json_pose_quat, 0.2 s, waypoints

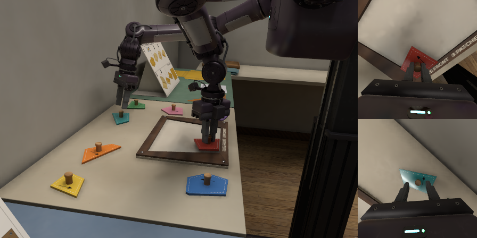R 638 -134 61, 14 14 -98, 71 -71 0, 44. L 285 70 42, 0 0 -100, -75 -67 0, 17. Base. Camera 266 876 384, 13 -93 -33, -99 -16 5
{"right": {"position": [0.638, -0.134, 0.061], "rotation": [0.039, -0.920, -0.380, -0.091], "gripper": 0.044}, "left": {"position": [0.285, 0.070, 0.042], "rotation": [0.000, 0.913, -0.409, 0.000], "gripper": 0.017}, "base": [0.000, 0.000, 0.000]}

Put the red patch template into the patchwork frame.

{"right": {"position": [0.638, -0.134, 0.057]}, "left": {"position": [0.286, 0.069, 0.042], "gripper": 0.000}}
